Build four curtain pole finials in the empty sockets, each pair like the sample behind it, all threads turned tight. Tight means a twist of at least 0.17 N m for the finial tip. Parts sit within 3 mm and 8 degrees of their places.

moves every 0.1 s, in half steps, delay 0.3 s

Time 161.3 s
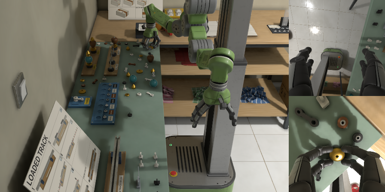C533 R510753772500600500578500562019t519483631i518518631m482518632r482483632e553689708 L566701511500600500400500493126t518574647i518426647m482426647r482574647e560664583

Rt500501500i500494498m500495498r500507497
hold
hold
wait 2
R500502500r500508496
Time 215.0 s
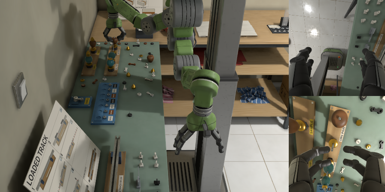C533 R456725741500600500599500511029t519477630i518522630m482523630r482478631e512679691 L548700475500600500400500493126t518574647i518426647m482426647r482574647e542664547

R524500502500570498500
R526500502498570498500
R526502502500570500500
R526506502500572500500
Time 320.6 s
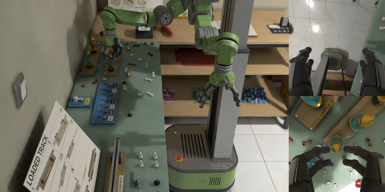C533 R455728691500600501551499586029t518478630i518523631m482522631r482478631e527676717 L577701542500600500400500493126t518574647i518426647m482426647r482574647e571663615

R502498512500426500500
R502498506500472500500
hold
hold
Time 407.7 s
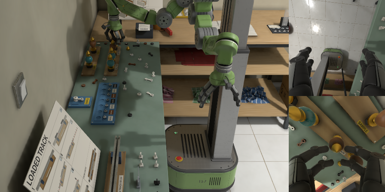C533 R455729744500600500430500572038t519473631i518527631m482521630r482479630e529687737 L577701542500600500400500493126t518574647i518426647m482426647r482574647e571664615

hold
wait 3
R502484502t500502500i500498500m500498500r500502500
R504468504t500504499i500495498m500495498r500505498
R514458516t500501500i500499500m500498500r500501500
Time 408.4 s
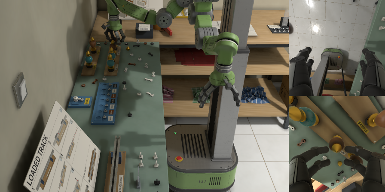C533 R455729744500600500430499572035t518475630i518525630m482525631r482476630e529687737 L577701542500600500400500493126t518574647i518426647m482426647r482574647e571664615

R524464528500498500500m500501500r500499500
R538484546500496500500
R549510562500494500500r500498501
R557532571500494500500
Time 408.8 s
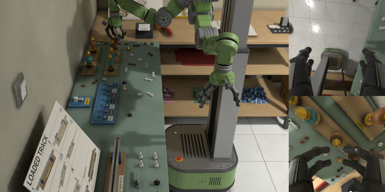C533 R457722747499600500430499571031t518477630i518523630m482522630r482478630e530686738 L577701542500600500400500493126t518574647i518426647m482426647r482574647e571664615

R557546571500492498500
R553554564500494498500
R545554554502494500500
R534546540
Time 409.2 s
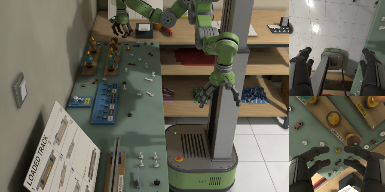C533 R468727760499600500426500568032t518476630i518524630m482524630r482476631e539690741 L577700542500600500400500493126t518574647i518426647m482426647r482574647e571664614

R522532526
R512516514
R506504504500500500500
hold
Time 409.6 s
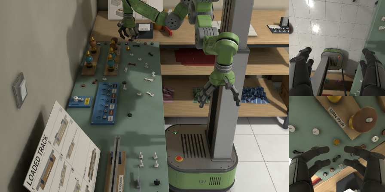C533 R475737769499600500425499566032t518476630i518524630m482524630r482476631e545693742 L577700542500600500400500493126t518574647i518426647m482426647r482574647e571664614

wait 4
R500500500
hold
hold
hold
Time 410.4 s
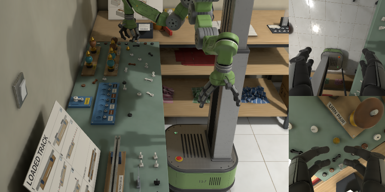C533 R476737770499600500425499566032t518476630i518524630m482524630r482476631e546693742 L577700542500600500400500493126t518574647i518426647m482426647r482574647e571664615

R502516500
R502534498
R502550498
R502556500
R502548500
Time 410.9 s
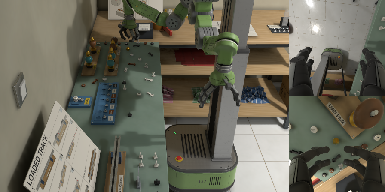C533 R476740770499600500425499566032t518476630i518524630m482524630r482476631e546694742 L577700542500600500400500493126t518574647i518426647m482426647r482574647e571664615

R502532500
R502514500
R502504500
hold
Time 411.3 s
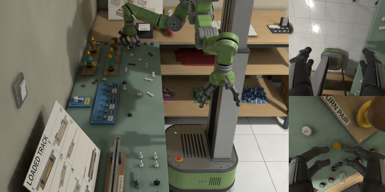C533 R475750769500600500425500566032t518476630i518524630m482524630r482476631e547695741 L577700542500600500400500493126t518574647i518426647m482426647r482574647e571664615

Rt500503500i500498500m500498500r500503500
Rt500506500i500492500m500492500r500508500
Ri500490500m500490500r500505500
Ri500495500m500495500r500505500
Rt500502500i500496500m500496500r500505500
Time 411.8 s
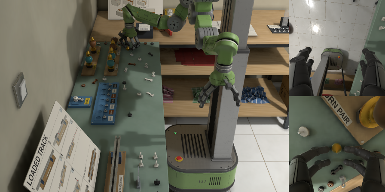C533 R476751769499600500425499566030t518477630i518523630m482523630r482477631e548695741 L577700542500600500400500493126t518574647i518426647m482426647r482574647e571664615

Rt500497500i500499500m500499500r500501500
Rt500499499i500496498m500496498r500503498
Rt500502498i500493497m500494497r500505497
Rt500506498i500490496m500491496r500509496
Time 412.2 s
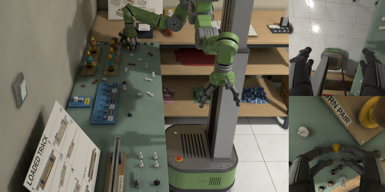C533 R476751769499600500425499566019t518482631i518517631m482516630r482484631e548695741 L577700542500600500400500493126t518574647i518426647m482426647r482574647e571664615

Rr500507497
Rt500507498i500491497m500495499r500505499
Ri500490496m500497500
hold
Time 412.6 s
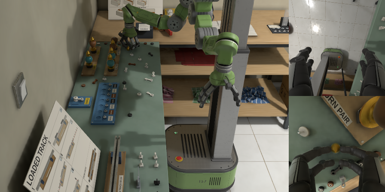C533 R476751769499600500425499566018t518481630i518514630m482510628r482488628e548695741 L577700542500600500400500493126t518574647i518426647m482426647r482574647e571664615

R502498500500498500500t500505497i500491496m500500501
R502482500500496500500t500504498i500493497m500502501r500499501
R500462500500488500500t500503498i500494497m500503501r500497501
R498448500500472500500i500495498m500503502
R496444498500456500500i500496498m500503501r500496501
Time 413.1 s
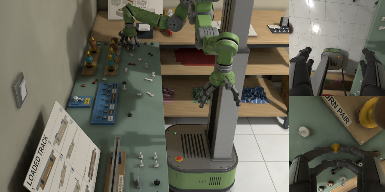C533 R476751769499600500424499565017t518481631i518514631m482506628r482492628e548695741 L577701542500600500400500493126t518574647i518426647m482426647r482574647e571664615

R496448498500442500500t500502499i500497498m500503501r500497501
R494456498500432500500
R494466498500428498500
R494474496500428498500t500503499i500495498m500499500r500501500
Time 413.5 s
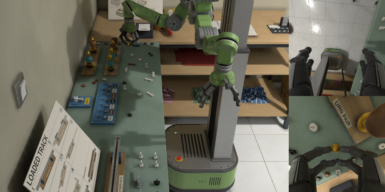C533 R475742769499600500413499550017t518481631i518514631m482509629r482489629e546694741 L577700542500600500400500493126t518574647i518426647m482426647r482574647e571664615

R494480496500428500500t500504498i500493497m500497499r500503499
R494482498500428500500m500496498
R494484498500430500500t500505498r500503499
R494484496500430500500t500504498m500499500r500501500
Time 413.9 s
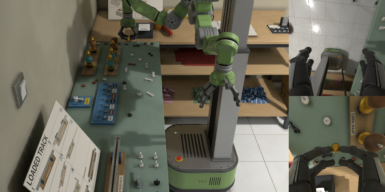C533 R473734768499600500400499496017t518481631i518514631m482511629r482488629e543691742 L577700542500600500400500493126t518574647i518426647m482426647r482574647e571664615

R494488496498430500500i500494497m500501501
R494490496498428500500t500503498i500495497m500502501r500498500
R494492498500428500500i500496498m500502501r500498501
R494492496500428500500t500502499i500497498m500503501r500497501
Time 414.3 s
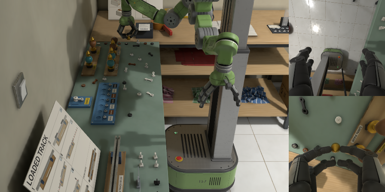C533 R472731767499600500412499453017t518481631i518514631m482508628r482490628e542689742 L577700542500600500400500493126t518574647i518426647m482426647r482574647e571664615

R494492496500430500500
R494492496500428500500i500496498m500501500
R494492498500428500500t500503499i500495498m500499500r500501500
R494492498500428500500t500504498i500494497m500498499r500502499
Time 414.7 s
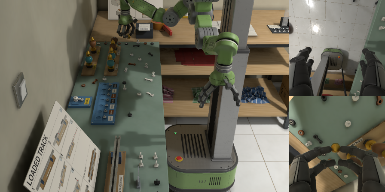C533 R470729766500600499452499412017t518481631i518514631m482510629r482488629e540687743 L577700542500600500400500493126t518574647i518426647m482426647r482574647e571664615

R494492498500430502500
R494494496500430502500t500506498i500493497m500497499r500503499
R494492496500428500500t500505498
R496492496500428500500
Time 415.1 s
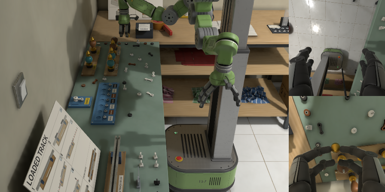C533 R468728765501600499502499400017t518481631i518514631m482510629r482489629e539684743 L577700542500600500400500493126t518574647i518426647m482426647r482574647e571664615

R496492498500430500500i500494497m500500501r500500501
R494494496500430500500t500504498m500502501r500498501
R494492498500428500500t500503498i500495497
R494492498500428500500i500495498m500502501r500498501
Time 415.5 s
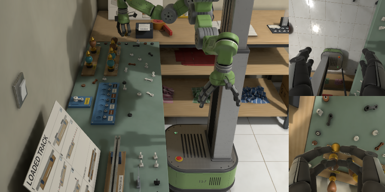C533 R467727765500600499546499411017t518481631i518514631m482507628r482491628e538683743 L577700542500600500400500493126t518574647i518426647m482426647r482574647e571664615

R494492498500430502500t500503499i500496498
R494494496500428502500m500501501r500499501
R494494496500428500500
R496492496500430500500
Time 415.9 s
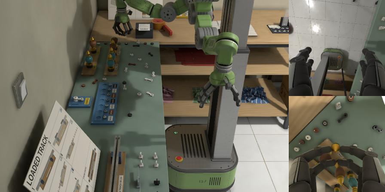C533 R465725764501600500587499451017t518481631i518514631m482509629r482489629e536679743 L577700542500600500400500493126t518574647i518426647m482426647r482574647e571664615

R494492496500430500500m500501500r500499500
R494492496500428500500
R494492498500428502500
R496492498500428502500
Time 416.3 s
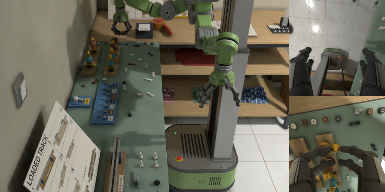C533 R464724763501600500600499500017t518481632i518514632m482510630r482489630e535677742 L577700542500600500400500493126t518574647i518426647m482426647r482574647e571664615

R496492498500430500500
R494492496500430500500
R494494496500428500500
R494494496500428500500
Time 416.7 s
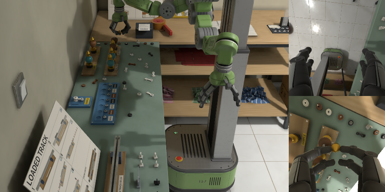C533 R462723762500600501587499550017t518481632i518514632m482511630r482488630e535674742 L577700542500600500400500493126t518574647i518426647m482426647r482574647e571664615

R494492498500432500500
R496492498500438502500
R498494498500450502500e500482500 Le500502500
R500498498500464500500
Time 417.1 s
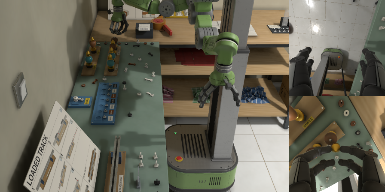C533 R460722761501600501551499586017t518481632i518514632m482511630r482488630e533671742 L577700542500600500400500493126t518574647i518426647m482426647r482574647e571664615

R500496500500480500500
hold
hold
hold
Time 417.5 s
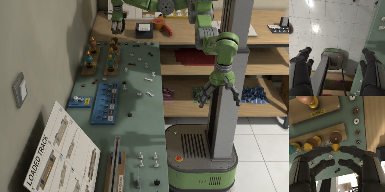C533 R460721761500600501520499598017t518481632i518514632m482511630r482488630e534668742 L577701542500600500400500493126t518574647i518426647m482426647r482574647e571664614

R490508504500508500500
R480518508500514500500
R482524506500512500500
R494522504
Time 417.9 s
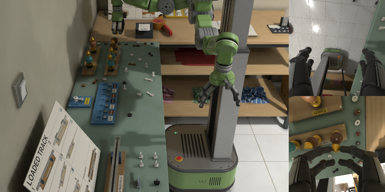C533 R459722761500600501521499598017t518481632i518514632m482511630r482488630e533669742 L577701542500600500400500493126t518574647i518426647m482426647r482574647e571664614

R502520500
R504514500
R504508500
hold
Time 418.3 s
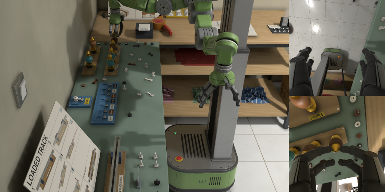C533 R456726762501600501526499597017t518481632i518514632m482511630r482488630e530670743 L576700543500600500400500493126t518574647i518426647m482426647r482574647e571664614

hold
Rm500499500
R502504500498508500500r500501500
R498504494498550500500
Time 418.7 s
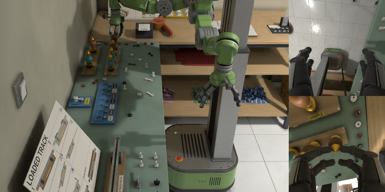C533 R456727762500600501526499597017t518481632i518515631m482511630r482488630e531670742 L577701542500600500400500493126t518574647i518426647m482426647r482574647e571664614

R496504486500596500500
R492504484500620498500i500495499
R490504486500626498500
R486502490498626500500
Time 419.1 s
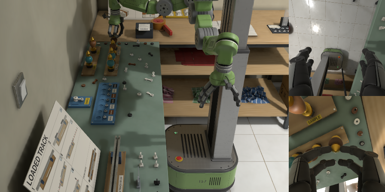C533 R455727760500600501557499582017t518481632i518515631m482510630r482488630e530672742 L577701542500600500400500493126t518574647i518426647m482426647r482574647e571664614

R484502494498626500500i500496499
R484502498500626500500m500501500r500499500
R484504502500626500500
R484502506498626500500
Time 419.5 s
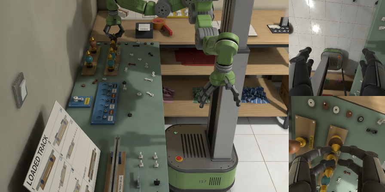C533 R452727758500600500600500507017t518481632i518515631m482510630r482489630e527674742 L577701542500600500400500493126t518574647i518426647m482426647r482574647e571664614

R486502512498626500500
R488502516500626500500
R492502518500626500500
R496502518500626500500
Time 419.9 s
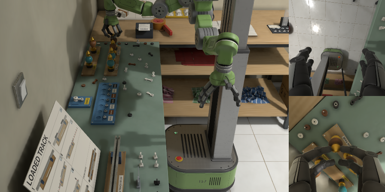C533 R449727758500600500576499435017t518481632i518515632m482511630r482488630e524675743 L577701542500600500400500493126t518574647i518426647m482426647r482574647e571664614

R500502520498626500500
R504502520500626502500
R508502520500626500500
R512502518500624500500
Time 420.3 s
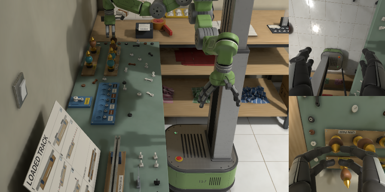C533 R447727762500600499484499401017t518481632i518515632m482511630r482488630e521676745 L577701542500600500400500493126t518574647i518426647m482426647r482574647e571664614

R516502516500624500500m500499500r500501500
R520502512500626500500i500495498
R522502508500626500500
R522502504500626500500
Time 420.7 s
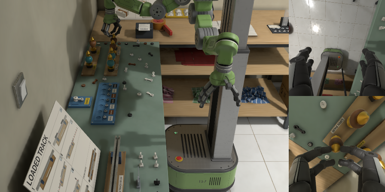C533 R448727765499600500419499441017t518481631i518515632m482511630r482488630e521677746 L577701542500600500400500493126t518574647i518426647m482426647r482574647e571664614

R520502500500618500500t500502499i500497499
R514502500500576500500t500501500i500499500
Rt500499500i500501500m500501500r500499500
Rt500498500m500502500r500498500
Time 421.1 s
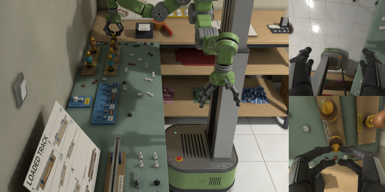C533 R452727767499600500407499536017t518481631i518515632m482510630r482489630e525681746 L577700542500600500400500493126t518574647i518426647m482426647r482574647e571664614

R502502500500500500500t500497500i500503500m500503500r500497500
Rt500497500i500503500m500504500r500497500
Rt500494500i500507500m500508500r500492500
Ri500506499m500510500r500492500
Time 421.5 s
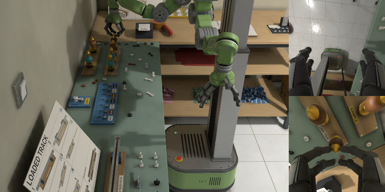C533 R453728766499600500412499547020t518480631i518516632m482511630r482487630e526682745 L577701542500600500400500493126t518574647i518426647m482426647r482574647e571664614

Rt500499499
Rt500502499
hold
Rt500502500
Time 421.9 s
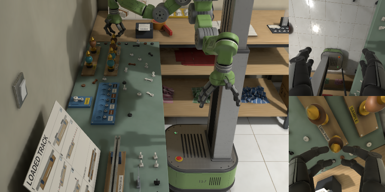C533 R453728766499600500412499547032t518474631i518522631m482520630r482479630e526682745 L577700542500600500400500493126t518574647i518426647m482426647r482574647e571664614

R502500502500492500500r500499500
R496500502500450500500
R490498502500404500500
R486498500500380500500
R484498500500376500500
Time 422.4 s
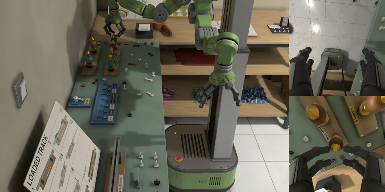C533 R453728767499600500409499542029t518477631i518523631m482522630r482478630e525682746 L577700542500600500400500493126t518574647i518426647m482426647r482574647e571664614

R484500494500376500500
R486498492500376502500
R490498486500376500500
R492498484500376500500
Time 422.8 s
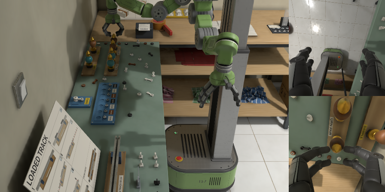C533 R450728766500600499404500471029t518478631i518523631m482522630r482478630e523679746 L577700542500600500400500493126t518574647i518426647m482426647r482574647e571664614

R496498484500376500500
R500500482500376500500
R504498482500376502500
R508500482500374500500
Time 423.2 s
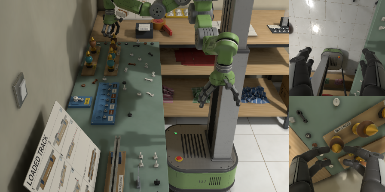C533 R447728764500600499463499407029t518478631i518523631m482522630r482477630e521677745 L577700542500600500400500493126t518574647i518426647m482426647r482574647e571664614

R512498486500376500500
R516498488500376500500
R518500490498376500500
R520500494500374500500
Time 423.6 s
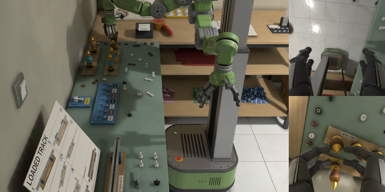C533 R448728760501600500560499420029t518478631i518523631m482522630r482477630e522675743 L577700542500600500400500493126t518574647i518426647m482426647r482574647e571664614

R520500500500374500500
R520498504500376500500
R518498508500376500500
R518500510500376500500
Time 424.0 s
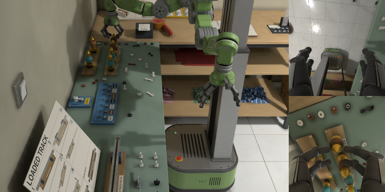C533 R451728758501600500599499485029t518478631i518523631m482522630r482477630e525675742 L577700542500600500400500493126t518574647i518426647m482426647r482574647e571664614

R516500514500376500500
R512500516500384500500
R506500512500424500500
hold
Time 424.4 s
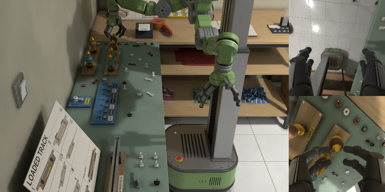C533 R454728759500600501573499568029t518478631i518523631m482522630r482477630e529673742 L577700542500600500400500493126t518574647i518426647m482426647r482574647e571664614

R502498502500496500500
hold
hold
Rt500503500i500497500m500498500r500502500
